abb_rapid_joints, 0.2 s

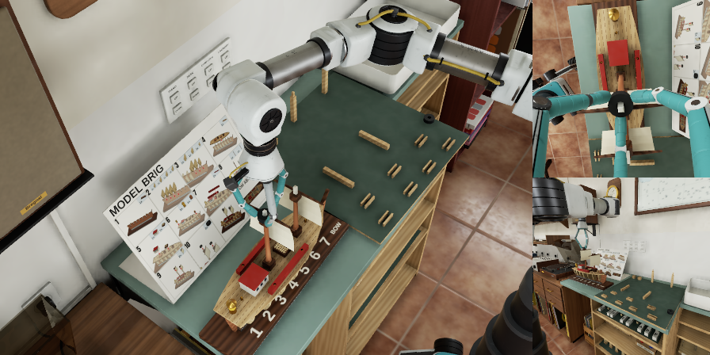R joints 98 18 -88 69 -84 95 -69, 593 15 1132, 1 2 -100, 52 -85 -1, 28, tips 0 -21 199, 17 10 199, -17 9 199. Torso joints 438. Base. Camera 366 709 2112, 19 -62 -76, -97 -23 -6
MoveAbsJ [98.4,17.6,-88.4,69.3,-84.4,95.1,-69.4], vmax, fine, tool0;
g_MoveTo 27.6;
Set_thumb [0.0,-21.1,198.9];
Set_index [17.3,9.6,198.7];
Set_middle [-17.5,9.3,198.8];
Set_torso [438.1];
Set_base [0.0,0.0,0.0];

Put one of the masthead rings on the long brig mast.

MoveAbsJ [98.5,17.5,-88.3,69.3,-84.4,95.2,-69.3], vmax, fine, tool0;
g_MoveTo 29.6;
Set_thumb [0.0,-21.5,198.9];
Set_index [17.4,10.4,198.6];
Set_middle [-18.1,9.6,198.7];
